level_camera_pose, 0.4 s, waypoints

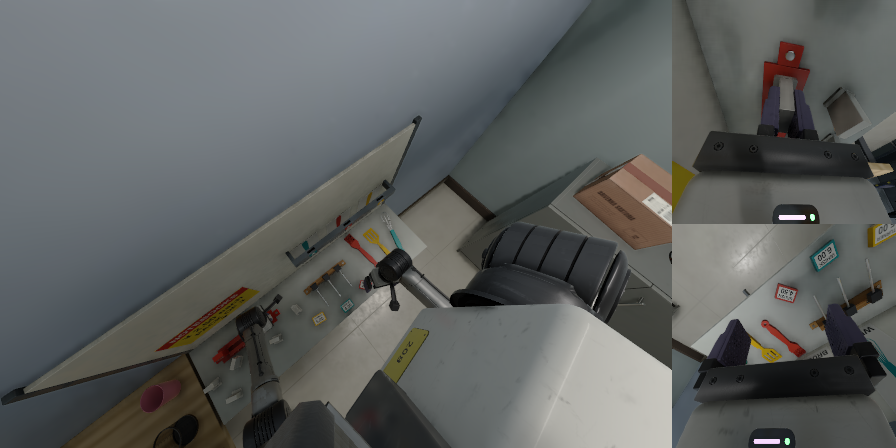R 159 827 93, -9 97 -20, -96 -14 -24, 94. L -286 991 -32, 0 100 0, 62 0 -78, 14. Base. Camera 1036, 0 93 36, 100 0 0
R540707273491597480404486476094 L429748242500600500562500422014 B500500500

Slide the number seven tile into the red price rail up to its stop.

L407748225500600500562500422000
